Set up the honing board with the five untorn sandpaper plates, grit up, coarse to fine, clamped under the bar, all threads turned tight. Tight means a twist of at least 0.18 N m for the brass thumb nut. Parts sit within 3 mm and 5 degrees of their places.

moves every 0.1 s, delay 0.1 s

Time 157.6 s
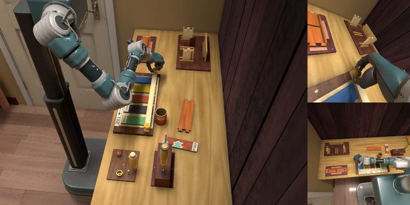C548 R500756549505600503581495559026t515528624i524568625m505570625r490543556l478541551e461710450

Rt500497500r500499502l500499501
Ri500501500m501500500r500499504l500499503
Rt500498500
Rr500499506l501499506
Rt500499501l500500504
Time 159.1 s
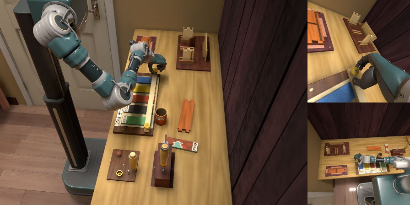C548 R504757546502600501581497559031t515524625i524570625m506570625r490540566l479539560e462709449

R500500519e507499517
R484499525
R470499520
R465499512t509506499
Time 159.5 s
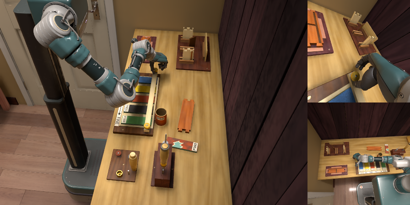C548 R503757551502600500581498559038t508517625i524570625m506570625r490540566l479539560e464708454

R479500494t506506499
R497501481t501502500
R515501474t499500500
R525501475e508488482
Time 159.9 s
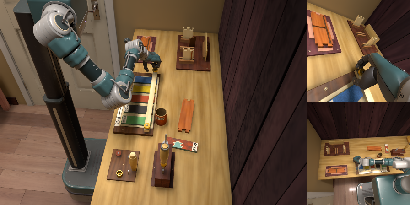C548 R497756550502600502580497560033t516524624i524570625m507576626r490540566l479539560e461711452

R526501490t499499500m499492499
R522500508i498496500m500497500
R503499524i499499500m500499500
R486499527m500501500
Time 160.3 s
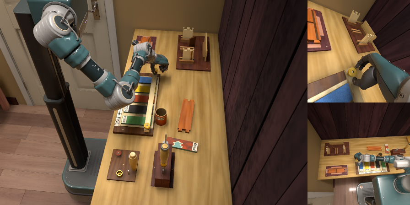C548 R506757547502600501581498559031t515523624i524570625m506569625r490540566l479539560e464707450

R470500520
R466499511t509506500
R479500494t505506500e493503490
R497500481t501502500e499496481
